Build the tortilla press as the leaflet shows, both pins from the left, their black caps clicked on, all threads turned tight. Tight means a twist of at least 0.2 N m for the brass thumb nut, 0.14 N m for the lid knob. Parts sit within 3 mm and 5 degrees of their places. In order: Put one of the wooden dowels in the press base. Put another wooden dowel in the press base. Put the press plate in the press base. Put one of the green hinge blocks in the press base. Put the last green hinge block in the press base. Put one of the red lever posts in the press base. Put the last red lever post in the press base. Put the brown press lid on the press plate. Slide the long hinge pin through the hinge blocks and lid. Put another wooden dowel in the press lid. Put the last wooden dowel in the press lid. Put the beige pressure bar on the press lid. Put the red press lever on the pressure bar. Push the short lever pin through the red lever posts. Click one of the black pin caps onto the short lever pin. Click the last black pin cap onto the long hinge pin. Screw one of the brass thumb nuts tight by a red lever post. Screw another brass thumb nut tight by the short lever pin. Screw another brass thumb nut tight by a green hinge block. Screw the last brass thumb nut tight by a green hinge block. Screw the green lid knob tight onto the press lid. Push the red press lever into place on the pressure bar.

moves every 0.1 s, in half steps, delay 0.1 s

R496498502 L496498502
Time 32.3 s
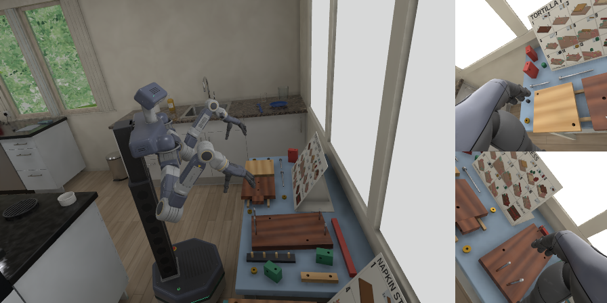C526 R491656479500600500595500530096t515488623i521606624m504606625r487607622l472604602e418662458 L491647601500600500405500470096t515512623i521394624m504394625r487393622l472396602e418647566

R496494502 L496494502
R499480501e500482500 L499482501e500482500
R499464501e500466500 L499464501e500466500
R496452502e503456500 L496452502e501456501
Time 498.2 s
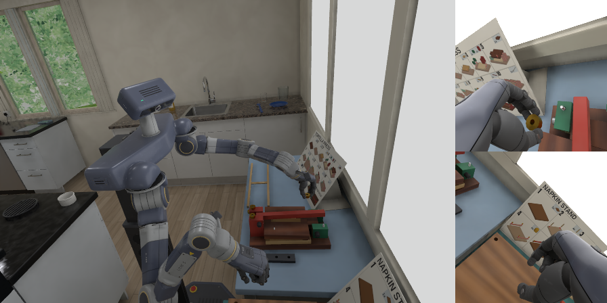C526 R500663372500600500600500505018t515524625i516569625m507544574r490540566l478539559e427672369 L568682486501600498414500448018t514471624i524438626m506437625r490457556l478458551e502641542

L529484403e522470396
L529486403499502499500
L523510417
L516548443
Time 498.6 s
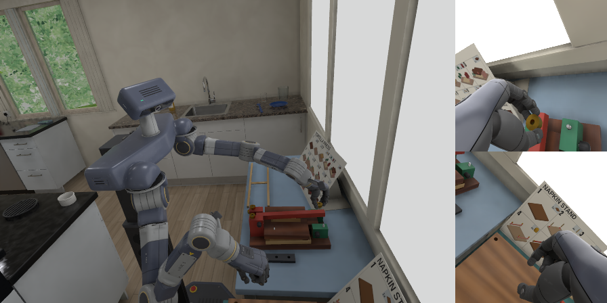C526 R500663372500600500600500505018t515524625i516569625m507544574r490540566l478539559e427672369 L575679464501600498414500449018t514471624i524438626m506437625r490457556l478458551e506635520

L508568474
L501562496
L499540504
L499516504
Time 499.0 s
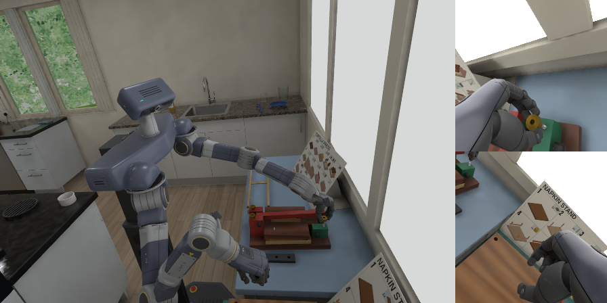C526 R500663372500600500600500505018t515524625i516569625m507544574r490540566l478539559e427672369 L576692458501600498414500449018t514471624i524438626m506437625r490457556l478458551e504638509

L497502503
hold
hold
hold
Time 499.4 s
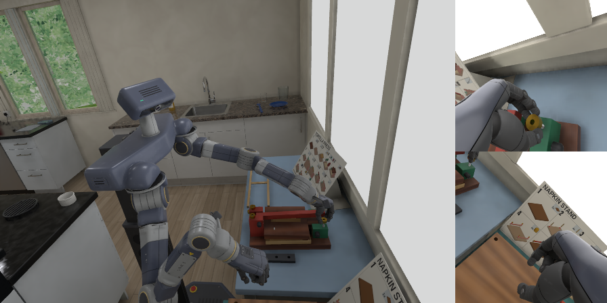C526 R500663372500600500600500505018t515524625i516569625m507544574r490540566l478539559e427672369 L577693458501600498414500449018t514471624i524438626m506437625r490457556l478458551e504639509

hold
L497498506
L496498507
hold
hold
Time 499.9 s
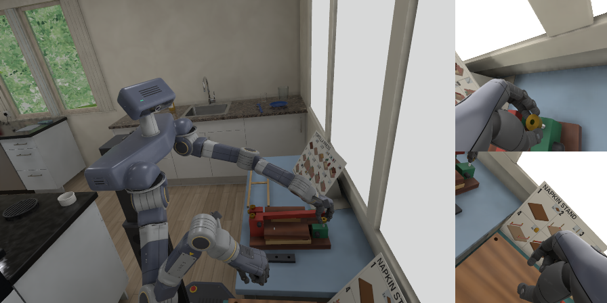C526 R500663372500600500600500505018t515524625i516569625m507544574r490540566l478539559e427672369 L576693459501600498414500449018t514471624i524438626m506437625r490457556l478458551e504639510

L500508503
L500518503
L500516503499500501500
L499510501
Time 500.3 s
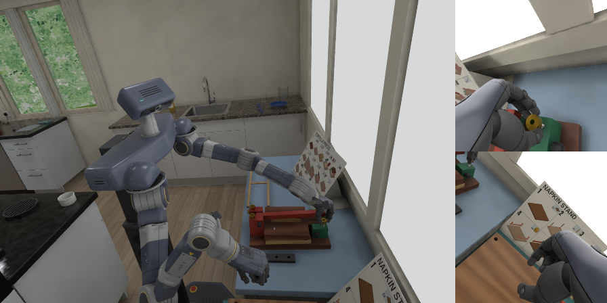C526 R500663372500600500600500505018t515524625i516569625m507544574r490540566l478539559e427672369 L577696459501600498414500449018t514471624i524438626m506437625r490457556l478458551e504640509

L497510503
L497512503500508500500
L497508503501546499500e504512551
L497502503501588499500e504518595
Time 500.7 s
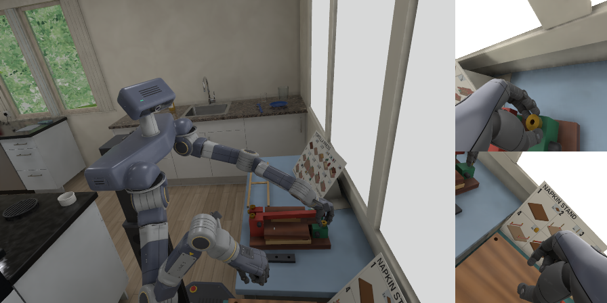C526 R500663372500600500600500505018t515524625i516569625m507544574r490540566l478539559e427672369 L577698459500600497413499451018t514471624i524438626m506437625r490457556l478458551e503641509

L497500503500602500500
L497500503500600500500e495504581
L497500503499592499500
L497500503499582499500
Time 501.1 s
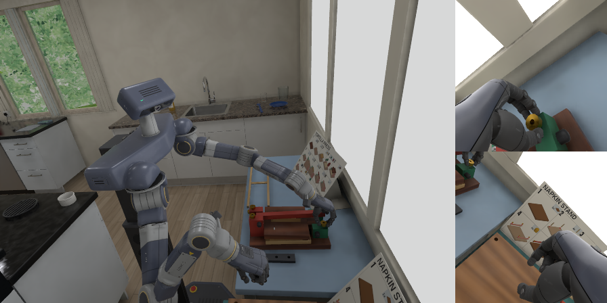C526 R500663373500600500600500505018t515524625i516569625m507544574r490540566l478539559e427672369 L576699459499600498402499517018t515471624i524438626m506437625r490457556l478458551e504644528

L499500504500576500500
L499500504500574500500
L499500504500572500500
L499500504500572500500
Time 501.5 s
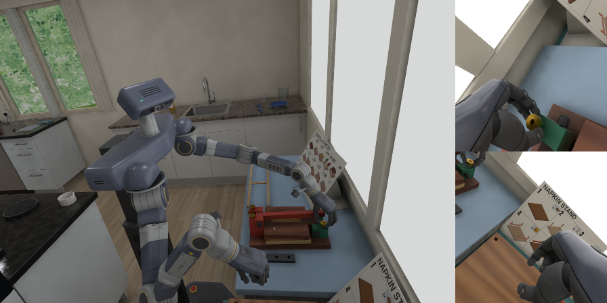C526 R500663372500600500600500505018t515524625i516569625m507544574r490540566l478539559e427672369 L576699459498600499428499569018t516471624i524438626m506437625r490457556l478458551e503645532

L499500504499554499500
L497500503499524499500
L497498503500506500500
hold
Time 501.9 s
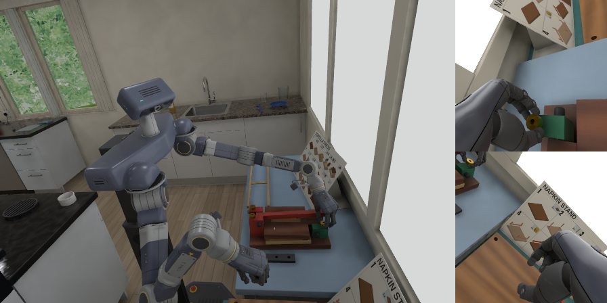C526 R500663372500600500600500505018t515524625i516569625m507544574r490540566l478539559e427672369 L576699459499600500458500591018t516471624i524438626m506438625r490457556l478458551e504644526

Lt498491498i499507498
L499498504500482500500t499496499i500503499m500502499e499500516
L497496506501452499500t500501500i500499500m500499500
L494496506500434497500t500501500i500498500m500498500e490518540
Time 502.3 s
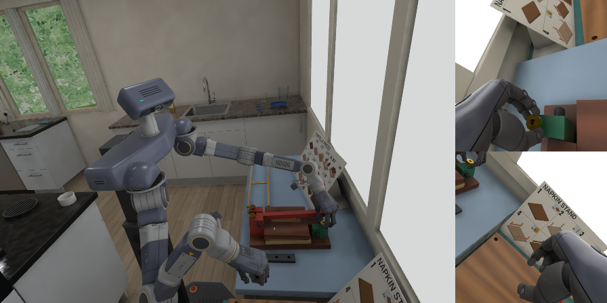C526 R500663372500600500600500505018t515524625i516569625m507544574r490540566l478539559e427672369 L576699459498600500454499589018t516471624i524438626m506438625r490457556l478458551e504643527

L494496503500428497500t501503500i499497500m500498500e483532515
L496496502499424499500e483542486
L497496500499418499500t500501500e482546461
L499498501500410500500e487536438
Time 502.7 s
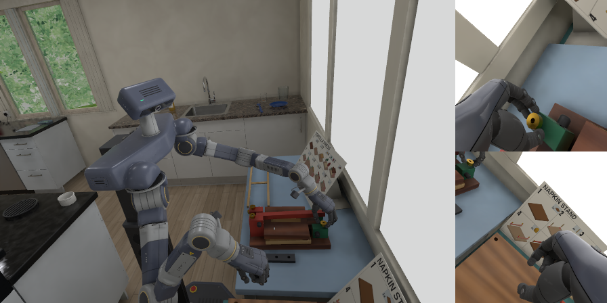C526 R500663372500600500600500505018t515524625i516569625m507544574r490540566l478539559e427672369 L576698459500600499412500547025t517474624i524434626m506434626r490457556l478458551e499652529

L499500501501400501500t498499500i500503499r500501502l500501502
L497500500501392501500t499495500i500502499r500503511l501503509
L499498499500390500500m501500500r500503510
L497498500501418499500t500495500
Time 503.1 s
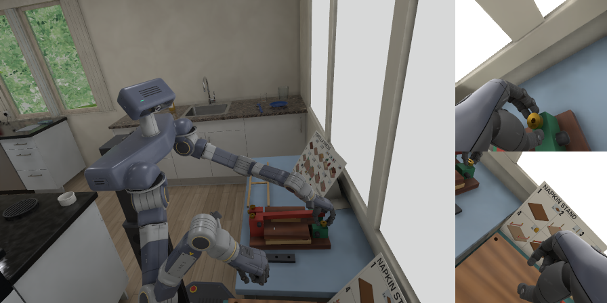C526 R500663372500600500600500505018t515524625i516569625m507544574r490540566l478539559e427672369 L576698459500600499403500474022t515471624i524435625m506434625r490459562l479461556e499651511

L496496502503462500500t500498499m500501499
L496498504501518501500t501495498i500503499m500505498r500500499l500499499
L497498506500572500500t501491498i499505499m500507498r500500497l501500497e499530579
L497498506500602500500t501493498
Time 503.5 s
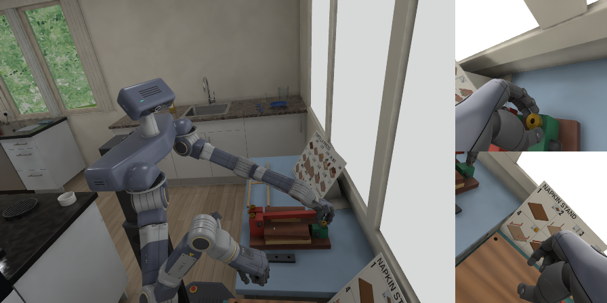C526 R500663372500600500600500505018t515524625i516569625m507544574r490540566l478539559e427672369 L576698459500600500407500463019t516469624i524436625m506435625r490460565l479461559e499651513

L496498504500608500500t499492498r500500497l501500497
L496498504499602499500t498491497i499505499r500500497e496508571
L497498503499594499500l500500498
L499498504500586500500t498493498i500504499r500500498l500500498
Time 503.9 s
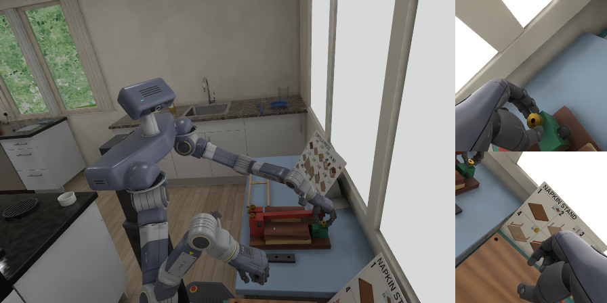C526 R500663372500600500600500505018t515524625i516569625m507544574r490540566l478539559e427672369 L576698459500600500407500538018t517468624i523436625m506435625r490460561l479461556e499654528

L499498504500582500500t499497499i500502499m500502499r500499500l500500499e512476508
L499498504500582500500t501500500i500499500m500499500r500500501l500500501
L499498504499570499500t501502500i500498500m500498500
L497498503497514500500t500502500
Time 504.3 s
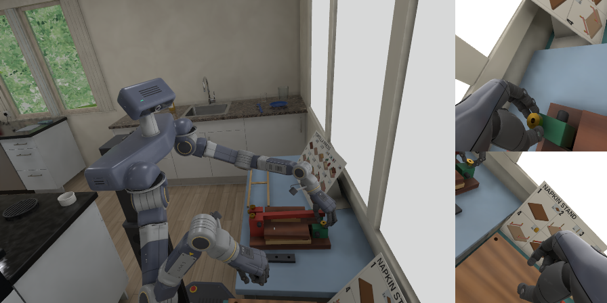C526 R500663372500600500600500505018t515524625i516569625m507544574r490540566l478539559e427672369 L576698459500600501440499580019t518469624i524435625m507434625r491460561l479461555e501650528

L496498502497454500500e483534503
L494498500500424500500e469556489
L497498500500412500500e467556463
L500498500500404500500e467548436
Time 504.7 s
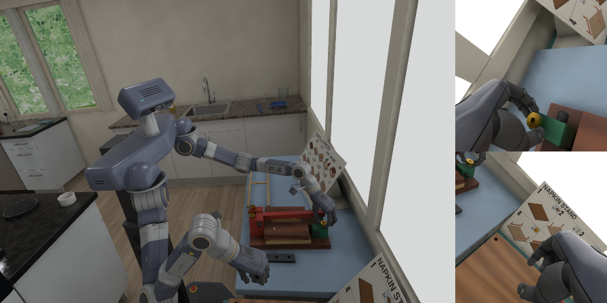C526 R500663372500600500600500505018t515524625i516569625m507544574r490540566l478539559e427672369 L576698459500600500426500568023t518471624i524434625m507432626r491460562l479461556e497656527

L499500501500396500500i499500500e473530419
L497500500500392500500t497499501i500503500m500504500r500500505l500500504
L499500499501390501500t497497501i500504500m500505500
L499498501501392501500i500499500m500501499
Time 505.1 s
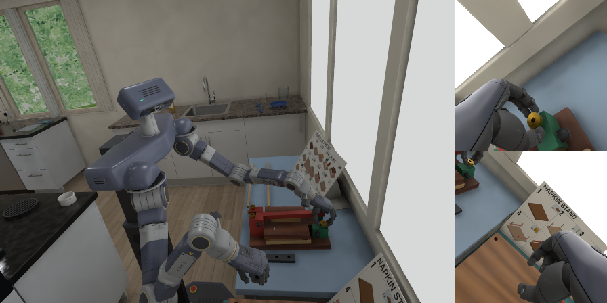C526 R500663372500600500600500505018t515524625i516569625m507544574r490540566l478539559e427672369 L576698459500600499400500499023t517471624i524434625m507433626r491460563l479461557e492662512

L496498502501430499500t500498499i500501499m500501499
L496498502501478499500t502494498i499503499m500502499r499500499l500500499
L497498503501536501500t503490497i499506499m499506498r500500497l500500497
L499498504501584501500t503492498i499504500l501500497
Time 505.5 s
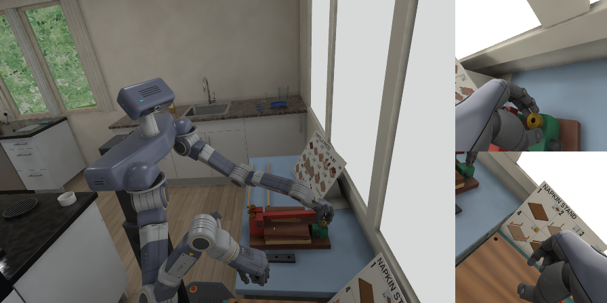C526 R500663372500600500600500505018t515524625i516569625m507544574r490540566l478539559e427672369 L576698459501600499413500450020t514470624i524435625m507435625r490460566l479461559e494655500

L497498503500606500500i500504499m500504499r500500497
L497498503499608499500t500491498i500505499r500500497l501499498
L496498502500602497500t499490497i499506498l501500498e503508555
L496498502500596497500t500490497i499507498m500504498r500500497l500500498
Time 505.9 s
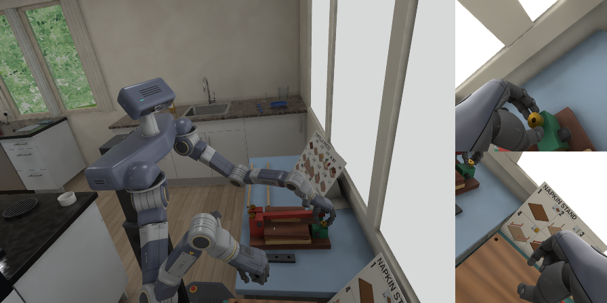C526 R500663373500600500600500506018t515524625i516569625m507544574r490540566l478539559e427672369 L576698459500600500402500518018t517469624i524435625m506437625r490460562l479461556e491664514

L499498501500594500500t500494498i499504499m500503499r500500499l500500499
L497498503500592500500t501500500i500501500m500501500r500500501l500500501
L497498503500582500500t501502500i500498500m500499500
L494498500499520499500t501503500i500497500m500498500e507494484
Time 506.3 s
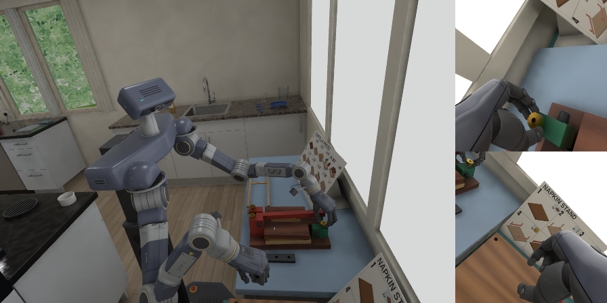C526 R500663372500600500600500505018t515524625i516569625m507544574r490540566l478539559e427672369 L576698460500600500437500577019t516469624i523434625m506436625r491460561l479460555e495659520

L493498499497448500500t500502500m500498500e467546477
L494498500499410501500i501500500e449562457
L496498502500400500500i500501500m500499500e456544444
L496500502501396499500i500501500
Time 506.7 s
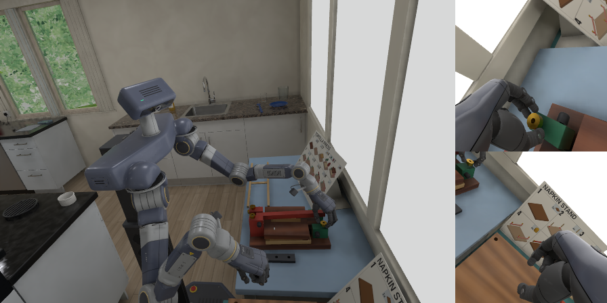C526 R500663372500600500600500505018t515524625i516569625m507544574r490540566l478539559e427672369 L576698459500600499423500563024t517472624i524432626m506434625r491460562l479461556e491664514

L499500501503394500500
L500498503500392500500t498496500i500501500r499500504l500500504
L501496501500390500500
L497496500501404499500t499496500
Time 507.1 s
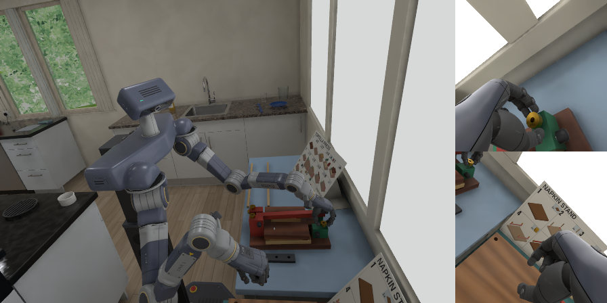C526 R500663372500600500600500505018t515524625i516569625m507544574r490540566l478539559e427672369 L576698459499600499400499491024t516471624i524433626m506433625r490460563l479461557e487665503

L497494500503446497500t500499500i500501500m500501500
L497496503501500499500t501496499i499504499m500503499r500499499l500500499
L499498504500558500500t501492497i499506498m500505498r500500497l500500497
L497498506500596500500t501494498i499505499m500504499l501500497
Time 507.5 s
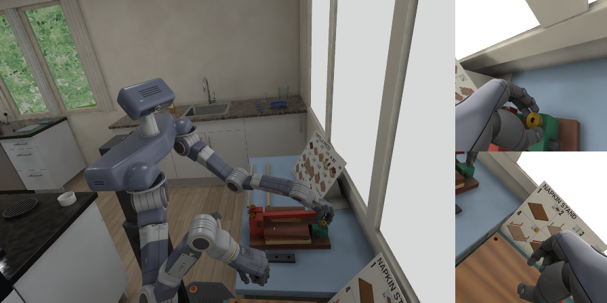C526 R500663372500600500600500505018t515524625i516569625m507544574r490540566l478539559e427672369 L576698459500600500412500453021t515469624i524433626m506433625r490460566l479461559e490658495

L497496506501608499500t500493498i500505499m500504499r500500497
L499496504500606497500t499492498i499506499m500504499r500500497l501499498
L499496504499604499500t499491497i499507498m500505498l501500498
L497496503499602499500t499493498i499505499m500504499l500500499e529478539
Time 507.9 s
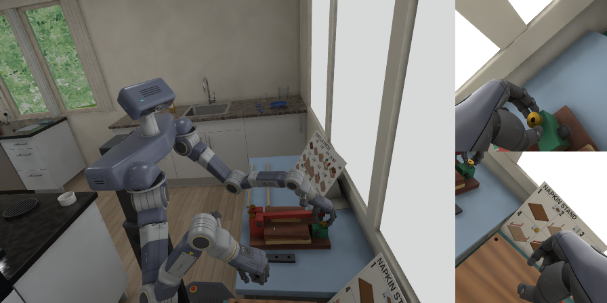C526 R500663372500600500600500506018t515524625i516569625m507544574r490540566l478539559e427672369 L576698459500600500403500525018t516468624i524434625m506435625r490460562l479460556e487667507

L499496504499600499500t500498500i500502500m500501500r500500501l500500501
L499496504499596499500t501501500i500499500m500499500
L497496500499538499500t501502500i500498500m500498500l500500501e518476490
L496496499499456501500t500501500e469530465
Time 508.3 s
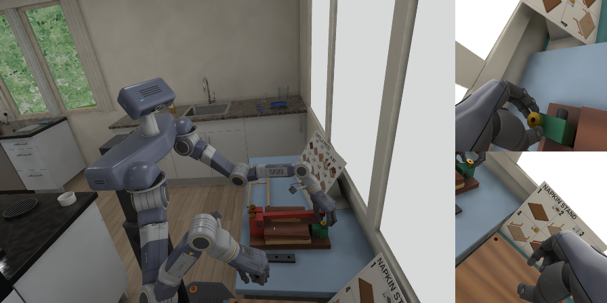C526 R500663372500600500600500505018t515524625i516569625m507544574r490540566l478539559e427672369 L576698460501600500446500584020t516468624i524433626m506434625r490460562l479460556e494660513

L494498500499410501500e445552442
L496498502500398500500i500501500m500501500
L497500500501396501500i500501500
L500500500500396500500
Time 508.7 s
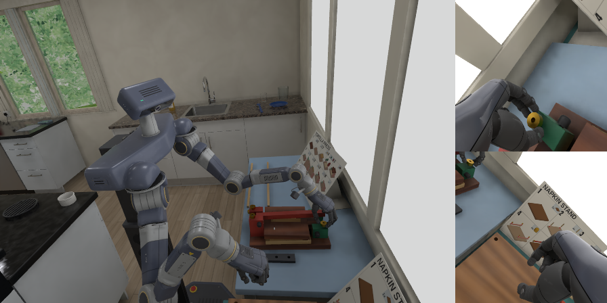C526 R499663372500600500600500505018t515524625i516569625m507544574r490540566l478539559e427672369 L575698459500600499412500548023t516470624i524432626m506432625r490460562l478460556e485668504

L499500501500396500500t498497501i500506500m500501500r500500504l501501504
L497498500500392500500t498497500i500501500
L499496499501402499500t499500500i499502500m500501500
L499496501501442499500t502495498i499503499m500503499r500499500l500499500
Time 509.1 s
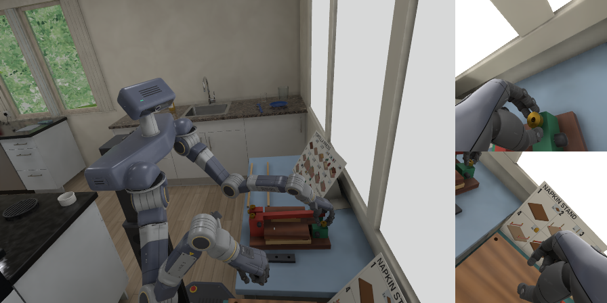C526 R500663372500600500600500505018t515524625i516569625m507544574r490540566l478539559e427672369 L576698459500600499404499472021t514469625i524434626m506433626r490460565l479461559e485663494

L497496503501496499500t503491497i499505498m500506498r500500497l500500497
L497498506501554501500t503489497i499506498m500506498l501500497
L497498506500592500500m500506498r500500497l501500497
L497498506499604499500t500490497i499506499r500500497l501499497
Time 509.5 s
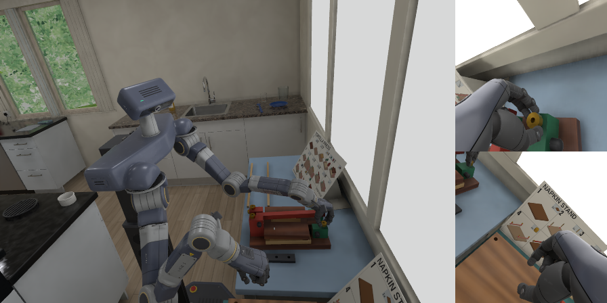C526 R500663372500600500600500505018t515524625i516569625m507544574r490540566l478539559e427672369 L576698459500600500406500465018t517468624i524435625m506434625r490460564l479461557e485662493

L497498503499604499500r500500497
L497498503501602499500t498490497i499507498r500500497l500500498
L497498503501602499500t498492497i499506498l500500498
L497498503499604499500t500497499i500502499m500502499r500499500l500500499e549462536
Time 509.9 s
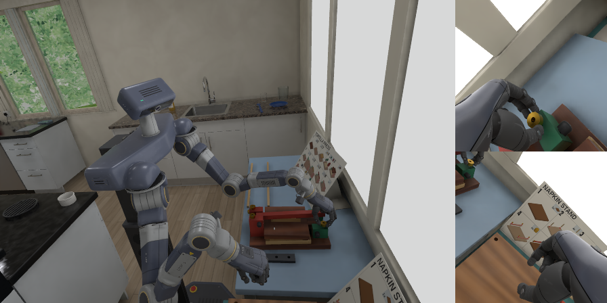C526 R500663372500600500600500505018t515524625i516569625m507544574r490540566l478539559e427672369 L576698459500600500408500540018t517467624i524435626m506434625r490460560l479460554e484668503

L497496503497606500500t501500500i500499500m500499500r500500502l500500501
L497496503497576500500t501502500i500497500m500498500r500500502
L496496502497532500500m500498500
L497496503
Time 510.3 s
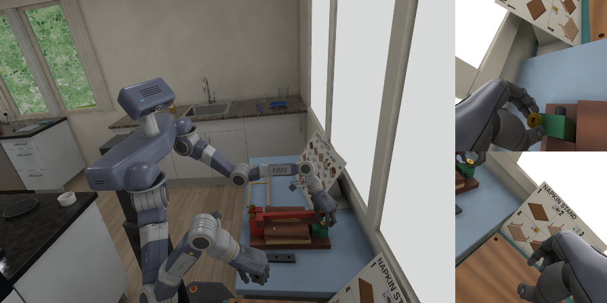C526 R500663372500600500600500505018t515524625i516569625m507544574r490540566l478539559e427672369 L576698459501600500455500589021t518469624i524433625m506433625r490460561l479460555e494658508

Lm500500499
L499498501t499502500m500501500r500500502l500500502
L499502501500468500500t498503500i500501500l501501502
L499502499500426500500r500500503l500501504e454554478
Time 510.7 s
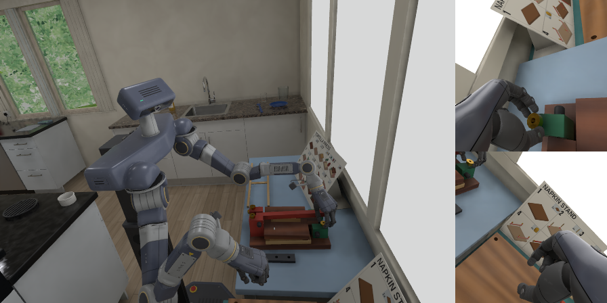C526 R500663372500600500600500505018t515524625i516569625m507544574r490540566l478539559e427672369 L576698459500600499458501591023t518470624i524432625m506432625r490460562l478460555e495657508

L496502499499402501500l500500502e445554462
L497498500500398500500r500500502l500500502
L497498500500398500500
L499498499500398500500
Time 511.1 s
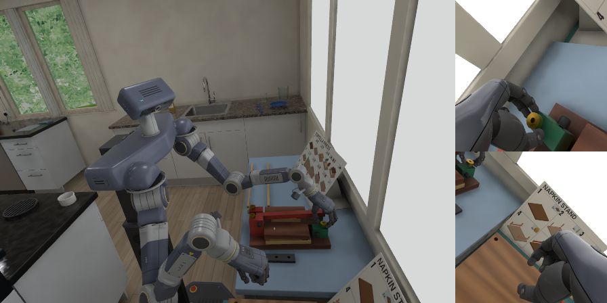C526 R500663372500600500600500505018t515524625i516569625m507544574r490540566l478539559e427672369 L576699459500600500412500547025t516473624i524433625m506433625r490460565l478461559e485667502

L500500500501396501500t499497500i500505500m500505500
L500500500501392501500
L497496500501404499500i500505500m500505500
L496496502501444499500t501500500i500501499m500501499
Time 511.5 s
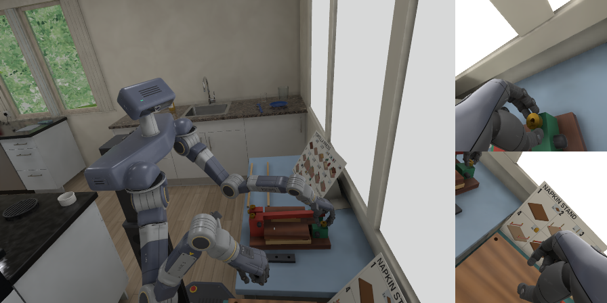C526 R500663372500600500600500505018t515524625i516569625m507544574r490540566l478539559e427672369 L576699459499600499404499471021t515471624i524436626m506436626r490460565l479461559e484663493

L497496503501496499500t502495499i499502499m500503498r500499499
L497498503500552500500t502492498i499503499m500505497r500500497l501500497
L496498504500592500500t500494499i499502500m500504499
L497496506500604500500i500503500m500504499r500500497
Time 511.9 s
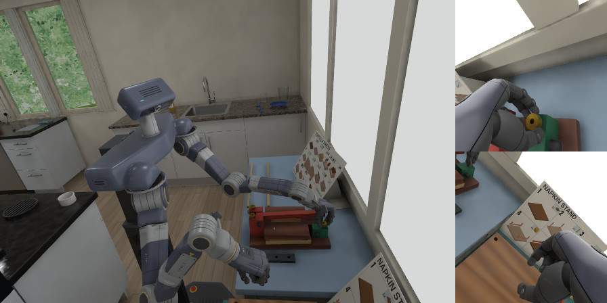C526 R500663372500600500600500505018t515524625i516569625m507544574r490540566l478539559e427672369 L576699459500600500406500465019t516470624i523436625m506436625r490460564l479461559e485661491

L497498506501604499500t499494499i500504499r500500497l501500497e503524552
L499498504500602497500t498492498i499506498m500506498
L499498504499602499500t499493498i499505499m500505498l500500498
L499498504500604500500t500497499i500501500m500502499l500500501e550458540
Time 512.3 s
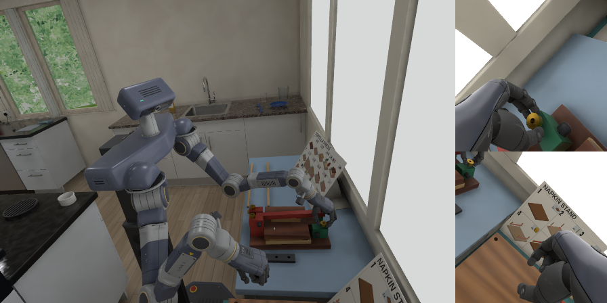C526 R500663372500600500600500505018t515524625i516569625m507544574r490540566l478539559e427672369 L576699459500600500408500540019t517470624i524436625m506436626r491460561l480461555e484668502

L499496504500604500500t500501500i500499500m500499500r500500502
L499496504497544500500t500502500i500497500m500498500
L497498503497458500500t500502500i500497500m500497500r500500501l500500501e476528485
L494500500499408501500t500501500
